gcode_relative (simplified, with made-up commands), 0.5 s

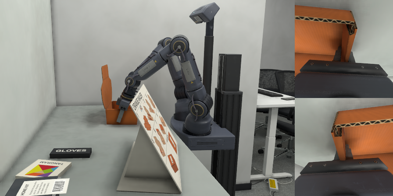R 472 -104 21, 32 -2 -95, 9 100 1, 10. L 494 137 30, 33 -3 -94, 9 100 0, 15. Base. Camera 454 1565 422, -8 -98 -19, -100 8 1

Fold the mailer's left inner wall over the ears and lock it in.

T1 G91 G1 X0.0 Y0.4 Z0.1 A0.0 B0.0 C0.0 S9.3
T2 G91 G1 X0.2 Y1.1 Z1.4 A0.0 B0.0 C0.0 S8.1
